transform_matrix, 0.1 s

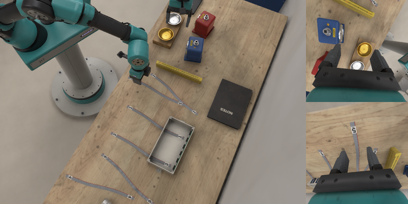R 617 143 60, -1 0 -100, -45 89 0, 50. L 552 415 173, 24 -32 -91, -79 -61 1, 80. Camera 1109 -176 1144, -30 24 -92, 63 78 0
right matrix: -0.891 -0.453 -0.010 0.617 -0.453 0.891 -0.004 0.143 0.010 0.001 -1.000 0.060; gripper: 0.050
left matrix: 0.562 -0.791 0.242 0.552 -0.721 -0.612 -0.325 0.415 0.405 0.008 -0.914 0.173; gripper: 0.080

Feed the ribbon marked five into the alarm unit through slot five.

right matrix: -0.893 -0.450 -0.010 0.617 -0.450 0.893 -0.002 0.143 0.010 0.002 -1.000 0.059
